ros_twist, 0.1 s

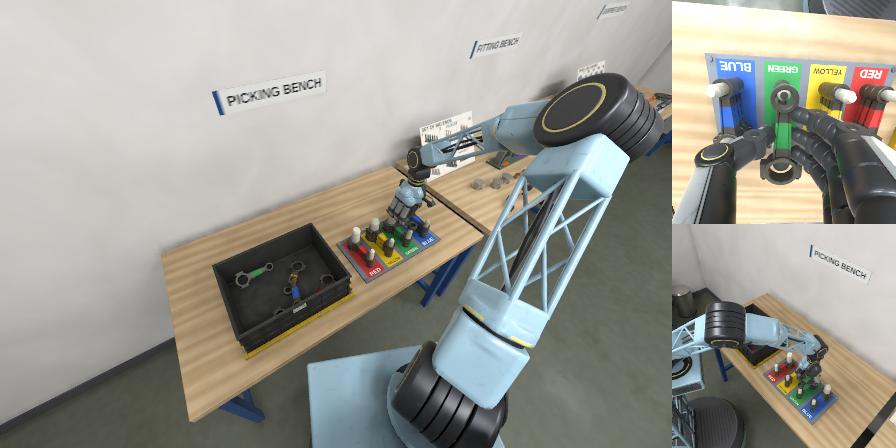R 691 -199 928, -2 4 -100, -39 92 4, 16, tips 0 -22 175, 30 16 177, 0 18 178, -30 20 178. Base. Camera 19 190 1669, 67 -10 -73, -15 -99 0

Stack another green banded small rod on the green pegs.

twist: {linear: {x: 0.004, y: 0.001, z: -0.074}, angular: {x: 0.00, y: 0.00, z: 0.00}}
gripper: {position: 0.002}
thumb: {thumb_x: 0.000, thumb_y: 0.000, thumb_z: 0.000}
index: {index_x: 0.000, index_y: 0.000, index_z: 0.000}
middle: {middle_x: 0.000, middle_y: 0.000, middle_z: 0.000}
ring: {ring_x: 0.000, ring_y: 0.000, ring_z: 0.000}
cmd_vel: {linear: {x: 0.000, y: 0.000}, angular: {z: 0.00}}
